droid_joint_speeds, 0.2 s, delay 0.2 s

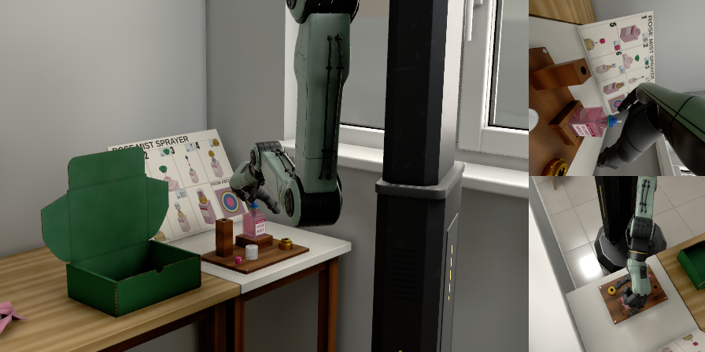R joints 53 -1 102 -3 -42 -47, 399 -474 129, -11 -66 -74, 95 -30 13, 65, tips 20 -2 149, 19 112 150, 8 53 90, -14 48 80. Torso joints 744. Camera -366 1412 669, 36 -91 -22, -93 -37 1

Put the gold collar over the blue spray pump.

[0.24, 0.08, 0.00, 0.31, -0.45, 0.20, 0.63, 0.000, 0.033, 0.000, 0.000, -0.034, 0.000, 0.000, 0.000, 0.000, 0.000, 0.000, 0.000, 0.000]
